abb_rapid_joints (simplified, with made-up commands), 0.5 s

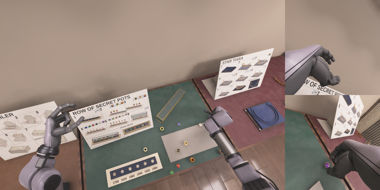R joints -9 30 83 -5 -58 71, 385 -565 41, 0 0 -100, 50 -86 0, 27, tips 15 26 124, 22 68 125, 5 68 125, -11 40 67, -27 38 60. L joints -10 14 135 49 -34 46, 482 169 407, 43 -90 -13, -88 -38 -28, 48, tips 15 -15 124, 23 -78 125, 5 -78 125, -11 -40 66, -27 -38 59. Torso joints 581. Base. Head -17 60. Camera 223 -20 877, 47 -15 -87, -30 -96 0
T_ROB_R: MoveAbsJ [-9.2,30.4,83.1,-5.2,-57.6,71.5], v10, fine, tool0;
T_ROB_R: g_MoveTo 26.9;
T_ROB_R: Set_thumb [14.7,26.1,124.1];
T_ROB_R: Set_index [22.4,68.1,124.9];
T_ROB_R: Set_middle [5.0,67.9,125.1];
T_ROB_R: Set_ring [-11.3,40.0,66.6];
T_ROB_R: Set_little [-27.0,37.5,59.9];
T_ROB_L: MoveAbsJ [-10.0,14.5,135.1,49.0,-33.7,46.1], v10, fine, tool0;
T_ROB_L: g_MoveTo 48.3;
T_ROB_L: Set_thumb [14.9,-15.0,124.2];
T_ROB_L: Set_index [23.3,-78.4,125.5];
T_ROB_L: Set_middle [5.0,-78.3,125.3];
T_ROB_L: Set_ring [-11.3,-40.1,66.3];
T_ROB_L: Set_little [-27.0,-37.6,59.5];
Set_torso [581.1];
Set_base [0.0,0.0,0.0];
Set_head [-17.2,60.2];

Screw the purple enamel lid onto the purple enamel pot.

T_ROB_R: MoveAbsJ [-7.2,28.1,77.2,-7.7,-53.5,71.4], v50, fine, tool0;
T_ROB_R: g_MoveTo 27.2;
T_ROB_R: Set_thumb [14.9,25.6,123.9];
T_ROB_R: Set_middle [5.0,67.9,124.9];
T_ROB_R: Set_ring [-11.3,40.0,66.7];
T_ROB_R: Set_little [-27.0,37.5,60.2];
T_ROB_L: g_MoveTo 48.8;
T_ROB_L: Set_thumb [15.0,-14.8,124.0];
T_ROB_L: Set_index [23.4,-78.0,125.7];
T_ROB_L: Set_middle [5.0,-78.6,125.8];
T_ROB_L: Set_ring [-11.3,-40.8,66.0];
T_ROB_L: Set_little [-27.0,-37.6,58.8];
